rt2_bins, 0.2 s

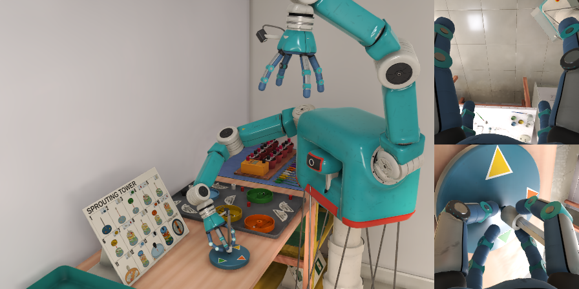R 419 -121 48, -35 49 -80, 25 87 42, 31, tips 0 -21 122, 23 0 123, 0 23 124, -20 0 123. L 395 334 716, 10 0 -100, 0 -100 0, 126, tips 0 73 123, 73 0 123, 0 -73 123, -73 0 123. Base. Camera 839 1264 916, -26 -91 -31, -96 28 -2

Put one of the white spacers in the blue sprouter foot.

0 128 112 142 122 131 119 211 128 134 127 119 128 126 128 119 125 137 128 126 128 128 128 128 128 128 0 128 128 128 128 128 128 128 128 128 128 128 128 128 128 128
